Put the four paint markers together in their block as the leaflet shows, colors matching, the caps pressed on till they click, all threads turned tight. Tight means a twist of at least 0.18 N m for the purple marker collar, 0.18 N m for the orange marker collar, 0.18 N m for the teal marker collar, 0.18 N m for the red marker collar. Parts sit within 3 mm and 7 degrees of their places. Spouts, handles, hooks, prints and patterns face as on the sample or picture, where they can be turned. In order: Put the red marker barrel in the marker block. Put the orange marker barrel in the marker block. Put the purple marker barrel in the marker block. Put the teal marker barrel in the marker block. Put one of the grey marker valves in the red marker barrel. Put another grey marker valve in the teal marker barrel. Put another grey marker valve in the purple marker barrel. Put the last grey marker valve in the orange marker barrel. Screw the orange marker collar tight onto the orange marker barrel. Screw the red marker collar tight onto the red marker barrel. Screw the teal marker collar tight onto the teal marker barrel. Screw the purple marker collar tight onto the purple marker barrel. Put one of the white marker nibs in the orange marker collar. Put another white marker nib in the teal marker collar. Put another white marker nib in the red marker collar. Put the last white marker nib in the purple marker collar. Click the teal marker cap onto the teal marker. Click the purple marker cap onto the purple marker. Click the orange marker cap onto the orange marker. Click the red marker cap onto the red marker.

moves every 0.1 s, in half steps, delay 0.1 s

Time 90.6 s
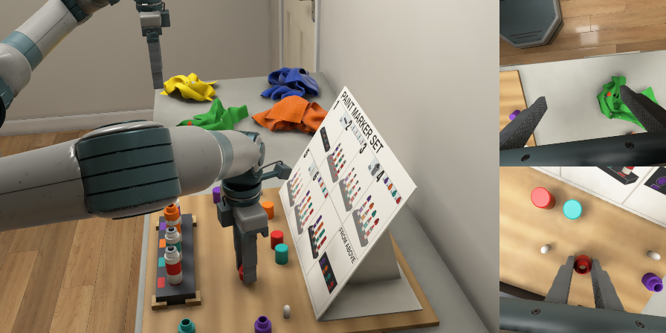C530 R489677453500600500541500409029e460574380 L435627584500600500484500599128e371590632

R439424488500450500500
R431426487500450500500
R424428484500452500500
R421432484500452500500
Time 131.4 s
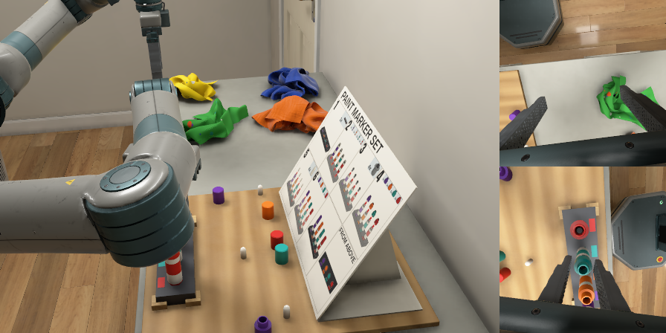C530 R455658462500600500401500511039e464588377 L435627584500600500484500599128e372590632

hold
hold
R499498498500500500500
hold
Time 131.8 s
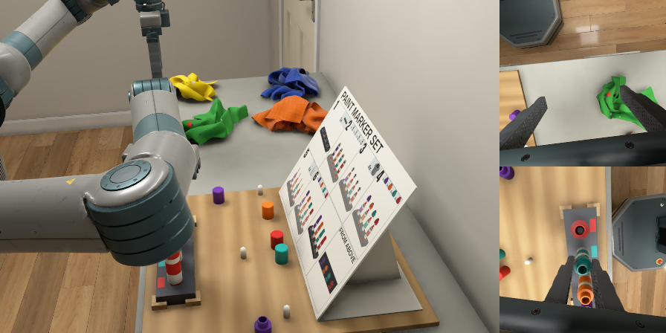C530 R455658462500600500401500511029e464588377 L435627585500600500484500599128e372590632

hold
hold
R498498497500546500500e497488500
R498498497500590500500
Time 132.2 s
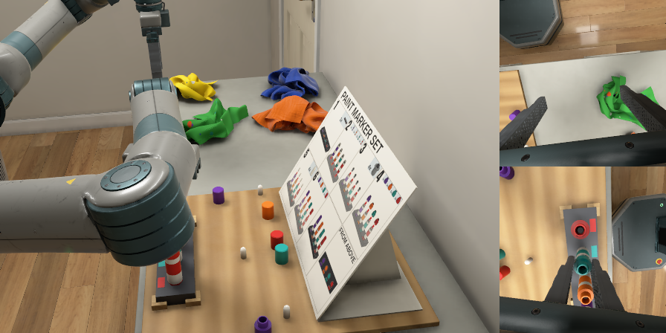C530 R455658462500600500401500511029e464588377 L435627584500600500484500599128e372590632

R498498497500628500500
R498498497500642500500e494474502
R499498498500648500500
R499498498500650500500e492468503
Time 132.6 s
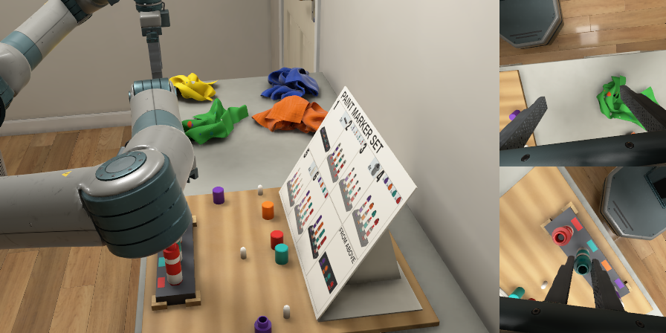C530 R455658462500600500434500575029e463584377 L435627584500600500484500599128e372590632

R499498498500650500500
R500498497500650500500
R500498497500650500500e491470502
R500498497502652499500
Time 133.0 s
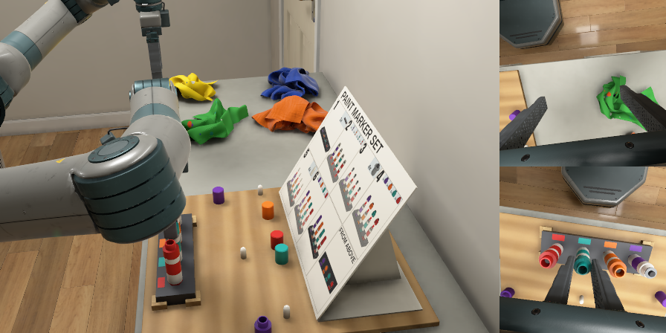C530 R455658462499600500499500600029e462580378 L434627585500600500484500599128e372590632

R499498498499652498500
R498498497499652498500e490466507
R499498498499650498500
R498498497502650499500e486462508
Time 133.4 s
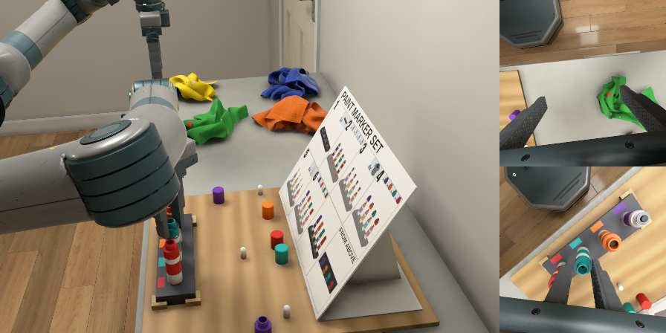C530 R455658462500600500579500562029e460574379 L435627585500600500484500599128e372590632

R498496497502650499500
R499496496502650499500
R500496497500650500500e487462509
R499498498500650500500
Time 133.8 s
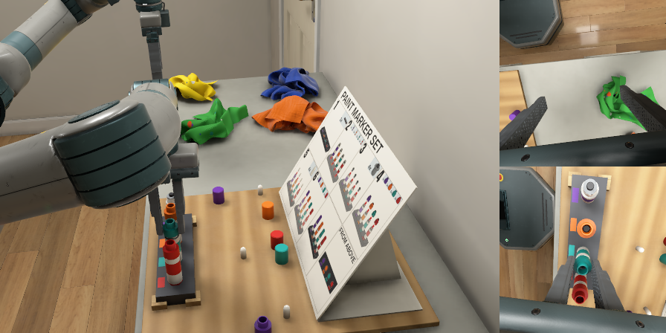C530 R455658462500600500600500496029e458570379 L435627584500600500484500599128e372590632

R499498498499652498500
R499498498499652498500e484458519
R500498497499652498500
R500498497500650500500
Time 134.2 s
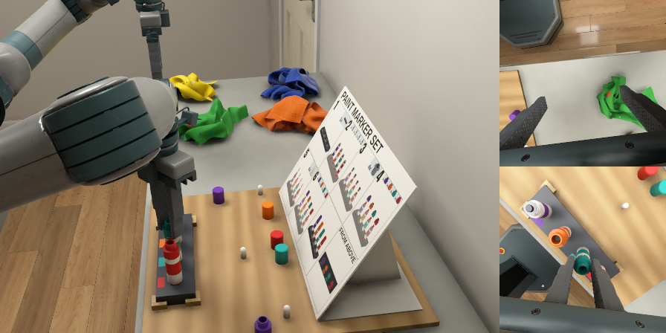C530 R455658462499600500558501418029e455562381 L434627585500600500484500599128e372590632

R500496497499650498500e480454520
R499496496499650498500
R499496496499650498500
R498498497499650498500e476448528
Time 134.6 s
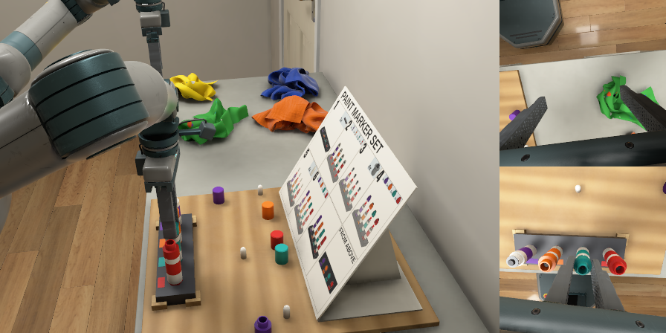C530 R455658462500600501491501400029e453557383 L435627584500600500484500599128e372590632

R498498497500652500500
R498498497500646500500
R499500498500622500500
R499502498498590501510e484468529
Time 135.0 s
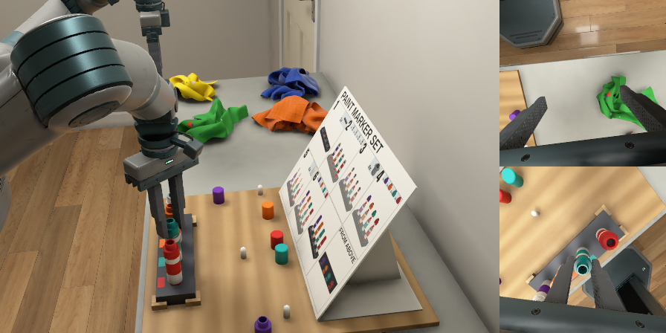C530 R455658462500600501422500437029e449549387 L435627584500600500484500599128e372590632

R499502498498554501500
hold
hold
R498498497502496499500
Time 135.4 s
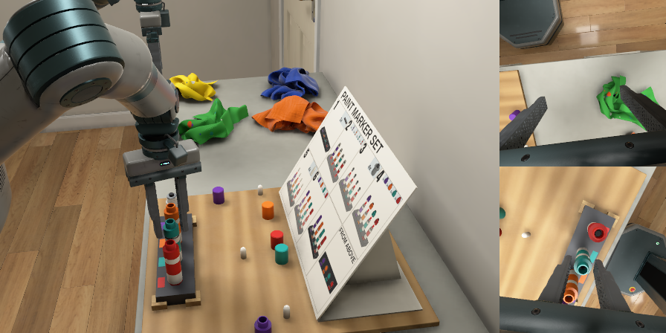C530 R455659462500600500407500464039e447545390 L435627585500600500484500599128e372590632

R498498497502456499500
R498498497500412500500
R499500498500376500500
R500500497500358500500
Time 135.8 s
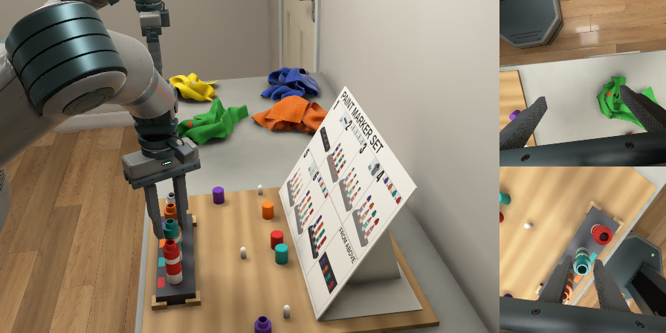C530 R455658462500600500419500441039e448547389 L434627584500600500484500599128e372590632

R500500497500352500500e528552474
R499498498500350500500
R499498498500350500500
R499498498500350500500e523546481
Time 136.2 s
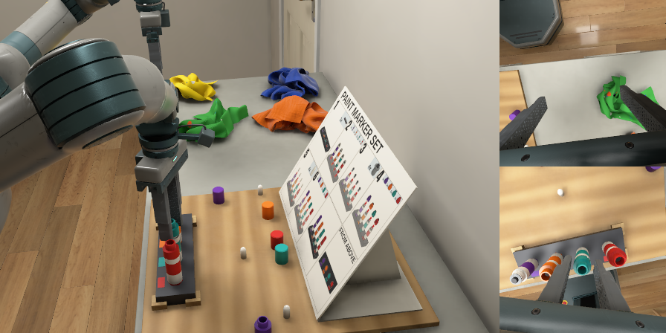C530 R455658462500600500495500400039e453557384 L435627584500600500484500599128e372590632

R498500497500350500500
R498500497502350499500
R498498497502350499500e517542485
R499498498500350500500
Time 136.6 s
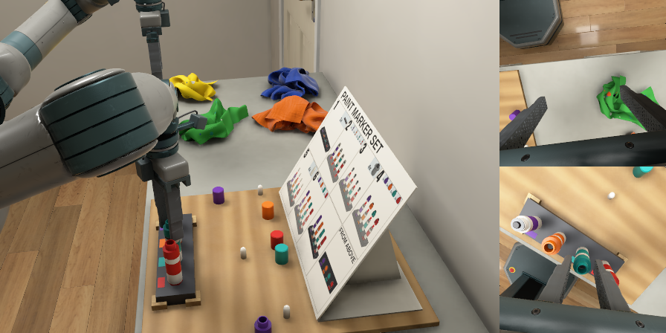C530 R455659461500600500561500421039e455562382 L435627584500600500484500599128e372590632

R499498498500350500500
R499500498500350500500e516540491
R499500498500350500500
R499498498500350500500
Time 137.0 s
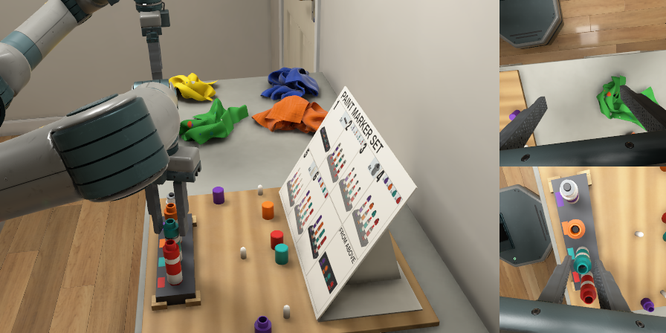C530 R455658462500600500600500499039e458570379 L435627585500600500484500599128e372590633

R498500497500350500500e512536493
R498498497500348500500
R499498498500348500500
R499498498500350500500e510534497
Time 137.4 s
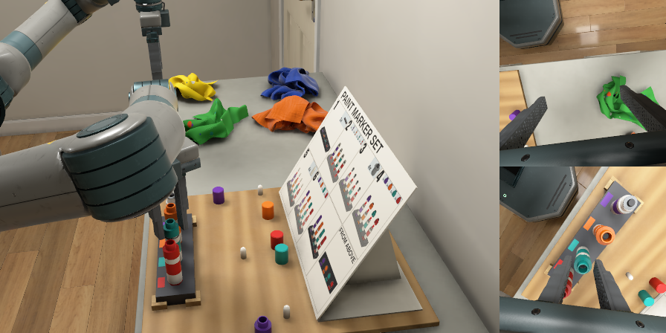C530 R455658462500600500576500565039e460574378 L435627584500600500484500599128e372590633

R499500498500350500500
R499500498500350500500e509530498
R498500497500350500500
R498498497500350500500e509530498
